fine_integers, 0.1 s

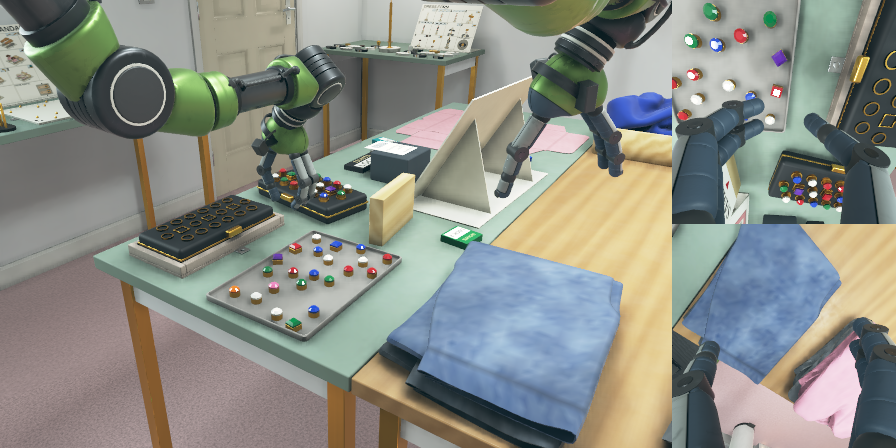R 723 -21 260, 18 6 -98, 91 -39 15, 126, tips 0 -75 146, 12 74 147, -12 74 147. L 579 424 117, 0 0 -100, -35 94 0, 39, tips 0 29 145, 12 -27 146, -12 -27 146. Camera 108 -409 503, 52 74 -42, 82 -57 -1
72321,-2114,26016,25581,17034,2884,12610,0,-7484,14560,1152,7362,14674,-1151,7362,14674,57872,42369,11715,5543,-30888,-23,3886,0,2861,14548,1152,-2735,14640,-1151,-2735,14640

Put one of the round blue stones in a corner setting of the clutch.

72321,-2120,26004,25582,17038,2886,12610,0,-7483,14560,1151,7360,14675,-1152,7360,14675,60473,39301,8087,1056,-31427,56,3081,0,2661,14548,1152,-2635,14640,-1151,-2635,14640
